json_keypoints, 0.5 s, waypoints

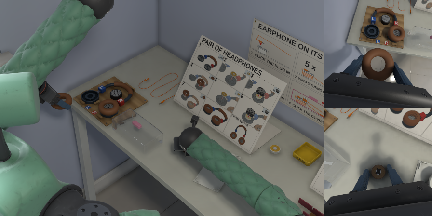R 735 -88 23, 48 38 -79, 62 -79 0, 50. L 575 396 112, 55 -14 -82, -24 -97 0, 79. Camera -327 -737 1324, 60 44 -67, 59 -81 1
{"right": {"points": [677.0, -133.0, 117.6, 713.2, -60.1, 22.7, 756.2, -115.3, 22.5]}, "left": {"points": [508.3, 412.8, 210.9, 562.9, 347.9, 112.5, 586.8, 444.4, 112.3]}}

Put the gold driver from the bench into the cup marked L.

{"right": {"points": [680.1, -138.6, 149.9, 715.7, -65.0, 55.0, 760.0, -121.7, 54.9]}, "left": {"points": [508.4, 412.3, 211.0, 564.2, 352.0, 112.6, 585.8, 439.3, 112.5]}}
